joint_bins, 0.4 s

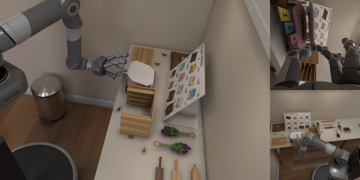R joints 12 72 9 106 95 -115 31, 608 -273 127, 40 -91 -5, 2 -4 100, 0, tips 0 -11 175, 30 95 176, 0 9 178, -30 95 176. Torso joints 857. Base. Camera -245 -797 1006, 62 32 -71, 53 -85 9

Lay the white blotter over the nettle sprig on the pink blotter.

128 144 127 114 126 127 130 0 128 128 128 128 128 128 128 128 128 128 128 128 128 128 128 128
